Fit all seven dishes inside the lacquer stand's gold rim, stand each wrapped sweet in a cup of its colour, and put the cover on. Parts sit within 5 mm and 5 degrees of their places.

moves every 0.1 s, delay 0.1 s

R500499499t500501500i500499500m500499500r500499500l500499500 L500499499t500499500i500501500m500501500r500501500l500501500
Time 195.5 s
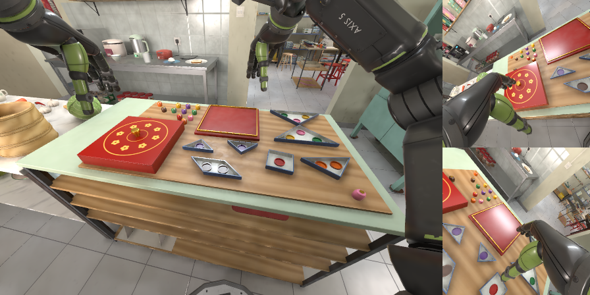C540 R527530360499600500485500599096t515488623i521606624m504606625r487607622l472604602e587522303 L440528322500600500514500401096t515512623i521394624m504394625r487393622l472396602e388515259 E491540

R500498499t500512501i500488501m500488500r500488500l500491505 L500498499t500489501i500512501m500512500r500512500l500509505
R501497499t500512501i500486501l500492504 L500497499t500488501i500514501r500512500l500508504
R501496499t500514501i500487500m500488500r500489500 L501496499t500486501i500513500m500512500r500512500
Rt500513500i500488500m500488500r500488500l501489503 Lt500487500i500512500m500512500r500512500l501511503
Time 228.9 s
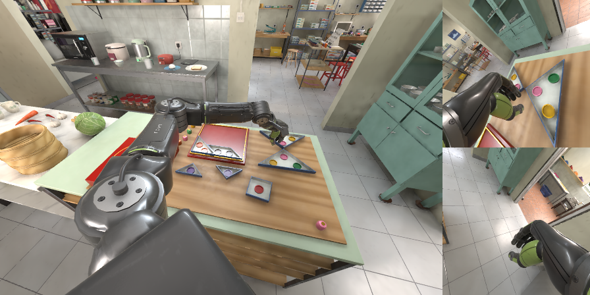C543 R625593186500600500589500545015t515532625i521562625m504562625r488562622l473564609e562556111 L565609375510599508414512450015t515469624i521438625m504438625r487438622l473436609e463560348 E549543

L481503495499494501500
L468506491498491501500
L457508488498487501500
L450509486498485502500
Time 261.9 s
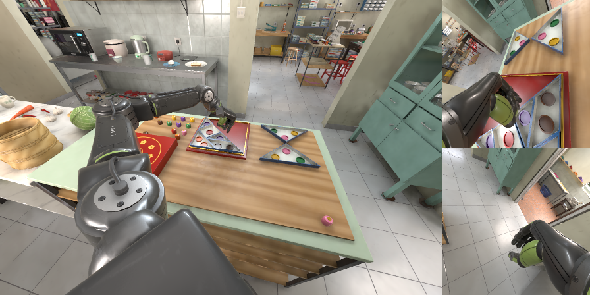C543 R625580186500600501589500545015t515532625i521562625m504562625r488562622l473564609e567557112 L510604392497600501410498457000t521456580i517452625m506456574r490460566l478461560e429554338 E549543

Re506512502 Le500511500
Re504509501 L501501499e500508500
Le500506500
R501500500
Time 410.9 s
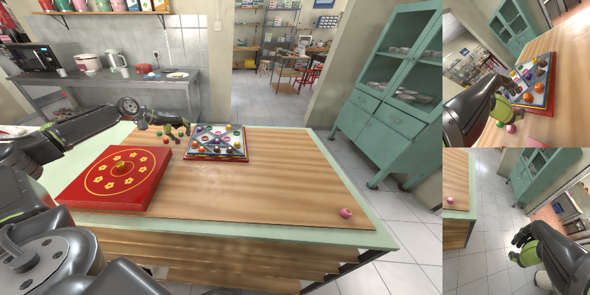C538 R631559233500600501567500574015t515532625i521562625m504562625r488562622l473564609e613555153 L456590384522596516423528442038t515480624i524427626m507427625r490460566l479460559e389555298 E527539

L459512535494466506500
L458512537494465506500
L457511538493465505500
L458511538493465504500
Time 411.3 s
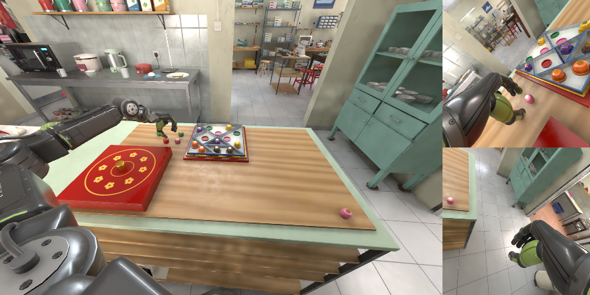C538 R631559233500600501567500574015t515532625i521562625m504562625r488562622l473564609e613555153 L437596399507599513460515410038t515480624i524427626m507427625r490460566l479460559e392556303 E527539

L458512538493465503500
L458511537493466502500e527501528
L460510534493468501500
L469507526495475501500
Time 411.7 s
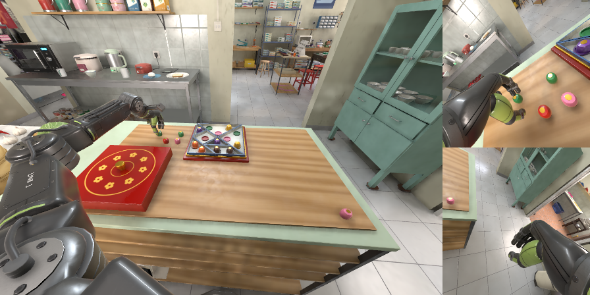C538 R631559233500600501567500574015t515532625i521562625m504562625r488562622l473564609e613555152 L419601415501600503508503400038t515480624i524427626m507427625r490460566l479460559e404557314 E527539

L480505517496483501500
L490501508498491501500
hold
L500499500
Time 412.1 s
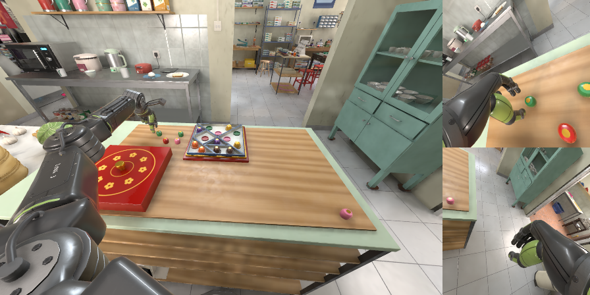C538 R631559233500600501567500574015t515532625i521562625m504562625r488562622l473564609e613555152 L414603419500600499524499403038t515480624i524427626m507427625r490460566l479460559e411557320 E527539

hold
hold
hold
L505501499
L509504499501500499500
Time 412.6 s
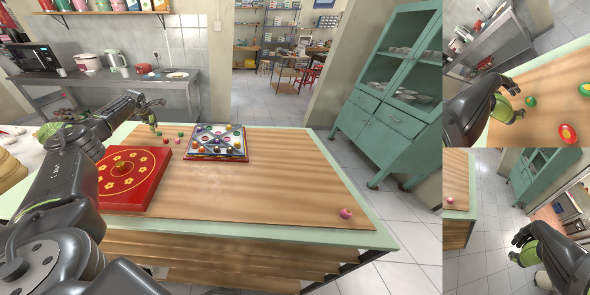C538 R631559233500600501567500574015t515532625i521562625m504562625r488562622l473564609e613555152 L415603419500600499524499403038t515480624i524427626m507427625r490460566l479460559e411557320 E527539

L511509499
L511513499t500494500i500506500m500505500
L508513500
L503511500t500495500i500506500m500505500
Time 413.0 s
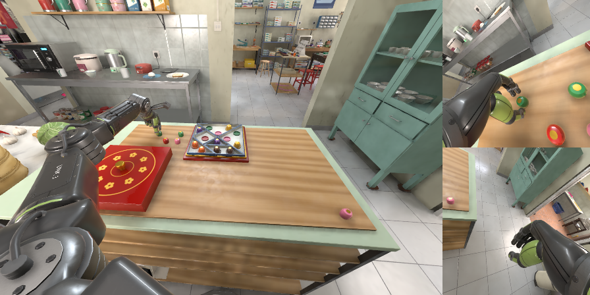C538 R631559233500600501567500574015t515532625i521562625m504562625r488562622l473564609e613555152 L419608419501600500524500403029t515475624i524431626m507430625r490460566l479460559e411559320 E527539

Lt500499500i500502500m499500500
L500501499t500494499i500504499m500503499r500500499
Lt501487497i499507498m500506498r500500497l500500497
Lt501484496i499509498m500508498
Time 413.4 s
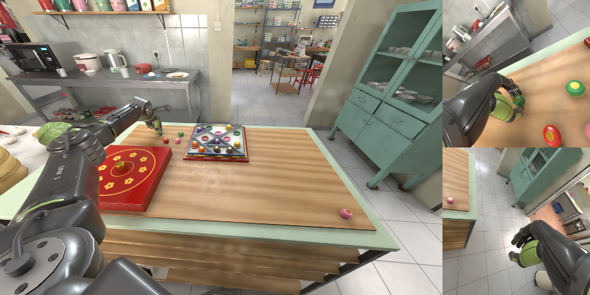C538 R631559233500600501567500574015t515532625i521562625m504562625r488562622l473564609e613555152 L419610419501600500524500403022t515471624i524434625m506434624r490460565l479460558e411560320 E527539

L500499500t501489497i499507498m500504499r500500497
Lt501491497i499507498r499500497l501499498
L500498500t501495499i499504499m500502500l501499498
L501491500t501496499m500501500r500500497l500500498
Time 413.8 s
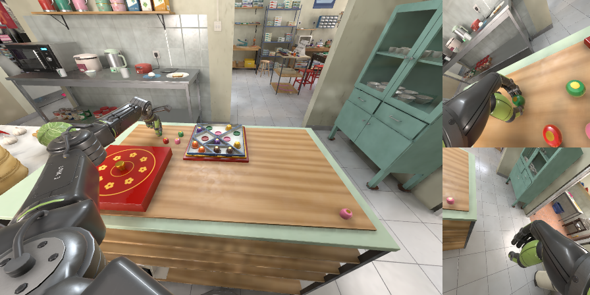C538 R631559233500600501567500574015t515532625i521562625m504562625r488562622l473564609e613555152 L419610419501600500524500403022t515471624i524435625m507434625r490460561l479460555e411560320 E527539

L504482500l500500498
L513472501502500500500r500499498
L525466502504500501500l500499499
L539469503505501502500t501496499i500503499
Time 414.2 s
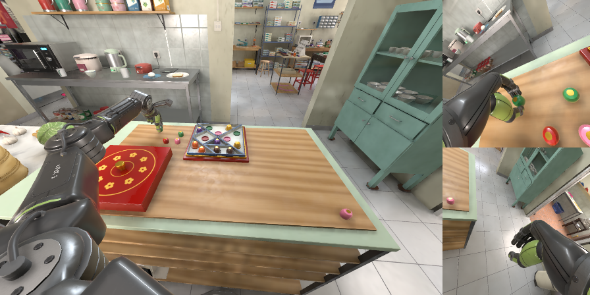C538 R631559233500600501567500574015t515532625i521562625m504562625r488562622l473564609e613555152 L424599420500600503524503403022t515472624i524435625m507434625r490459559l479459553e411557320 E527539

L550476505506501502500e511492507
L555487506507501502500e515494509
L555496506508501502500t501495499i499504499r500499500
L555500505508501502500t501494499r500499499
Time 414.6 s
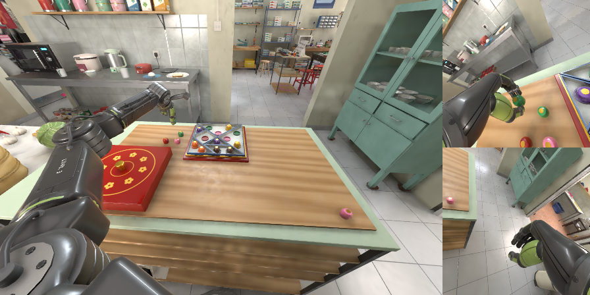C538 R631559233500600501567500574015t515532625i521562625m504562625r488562622l473564609e613555153 L446593422497599514523514404023t515472624i524435625m507434625r490459559l478459553e417555324 E527539

L555500505508501502500t501493499m500502499
L556499505508501502500r500499499l500500499
L555500505508501502500i499505499r500499499
L552500505508501502500
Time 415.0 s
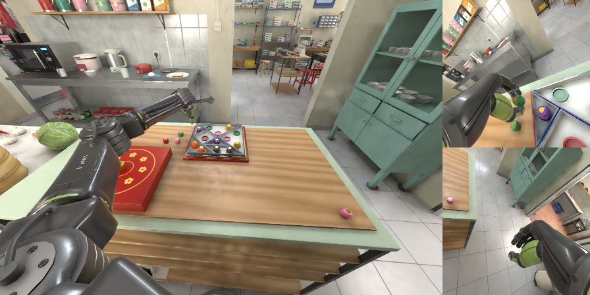C538 R631559233500600501567500574015t515532625i521562625m504562625r488562622l473564609e613555153 L470593425494597525521526406022t515472624i524435625m507435624r490457558l478459552e429557329 E527539

L547500505507501502500t500495499
L536499503505501501500i500504499m500501500r500501500e527500507
L524499502504500501500t500496499i500503500r500501501l501500501e518499503
L511498501502500500500e510499502
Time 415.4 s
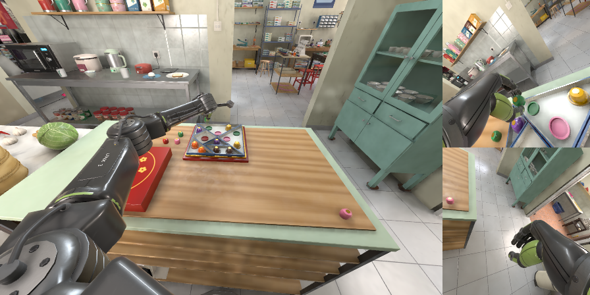C538 R631559233500600501567500574015t515532625i521562625m504562625r488562622l473564609e613555152 L486593427493594533520534408022t515472624i524435626m507434625r490458558l478459552e440558331 E527539

Lt501497499r500500502l501501502e502500500
Li499503499
Lt501498500i499502499m499500500r500501502l500501502
hold
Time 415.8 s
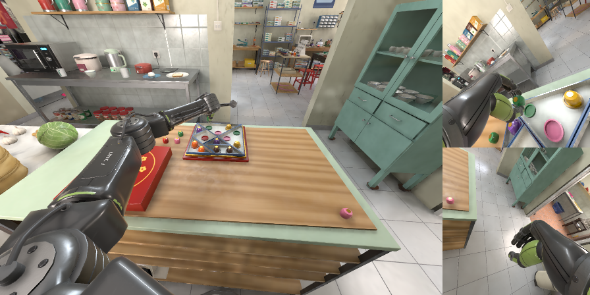C538 R631559233500600501567500574015t515532625i521562625m504562625r488562622l473564609e613555153 L487592427493594533520534408023t515473624i524435626m506434625r490458560l479460554e441557332 E527539

Lt500496499
hold
Li500503499m501501500
Lt500495499i500504499m501502499
